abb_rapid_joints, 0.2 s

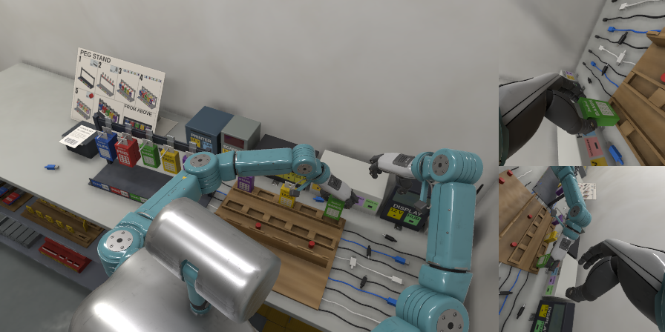R joints 113 20 -49 58 89 -89 -50, 648 -114 321, 39 2 -92, 11 99 7, 56, tips 15 11 124, 21 82 126, 4 82 125. L joints 102 16 -78 68 82 -54 -29, 683 6 116, 39 5 -92, -27 96 -6, 48, tips 15 -15 124, 21 -77 126, 4 -78 125. Torso joints 203. Base. Camera -55 -225 948, 56 45 -70, 66 -75 5
T_ROB_R: MoveAbsJ [112.9,19.6,-48.9,57.9,88.6,-88.8,-49.8], vmax, fine, tool0;
T_ROB_R: g_MoveTo 55.6;
T_ROB_R: Set_thumb [15.1,11.4,124.4];
T_ROB_R: Set_index [21.3,82.1,125.5];
T_ROB_R: Set_middle [4.0,82.1,125.1];
T_ROB_L: MoveAbsJ [101.5,16.2,-78.1,68.3,81.8,-54.2,-29.3], vmax, fine, tool0;
T_ROB_L: g_MoveTo 47.6;
T_ROB_L: Set_thumb [15.4,-15.1,124.2];
T_ROB_L: Set_index [21.2,-77.4,125.5];
T_ROB_L: Set_middle [4.0,-78.0,124.9];
Set_torso [202.7];
Set_base [0.0,0.0,0.0];

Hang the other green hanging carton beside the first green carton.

T_ROB_R: MoveAbsJ [113.1,19.6,-48.9,57.8,88.6,-88.9,-49.7], vmax, fine, tool0;
T_ROB_R: g_MoveTo 55.8;
T_ROB_R: Set_thumb [15.1,11.6,124.3];
T_ROB_R: Set_index [21.3,81.8,125.6];
T_ROB_R: Set_middle [4.1,82.0,125.1];
T_ROB_L: MoveAbsJ [106.4,18.4,-77.5,70.7,86.0,-58.2,-29.1], vmax, fine, tool0;
T_ROB_L: g_MoveTo 32.7;
T_ROB_L: Set_thumb [15.2,-22.5,123.5];
T_ROB_L: Set_index [21.0,-72.2,125.1];
T_ROB_L: Set_middle [4.0,-74.9,124.3];
Set_torso [201.7];
Set_base [-0.1,0.2,0.0];
